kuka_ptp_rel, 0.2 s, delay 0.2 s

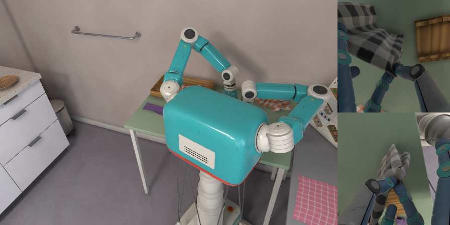R joints 91 29 -67 133 90 -89 -10, 244 -28 181, 6 11 -99, -66 75 4, 0, tips 0 -4 124, 76 0 122, 0 9 123, -77 0 121. L joints 122 45 -104 127 115 -53 53, 299 77 181, -6 -9 -99, -79 62 -1, 0, tips 0 6 123, 82 0 119, 0 -7 122, -75 0 122. Torso joints 422. Base. Camera -735 -468 1095, 55 55 -62, 65 -75 -9

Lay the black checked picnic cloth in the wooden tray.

R: PTP_REL {A1 -1.66, A2 0.64, A3 -1.27, A4 -0.35, A5 -1.59, A6 0.79, A7 -1.98}
R: GRIP(0.5)
L: PTP_REL {A1 -1.14, A2 -1.18, A3 -0.72, A4 -1.03, A5 -1.34, A6 0.72, A7 0.13}
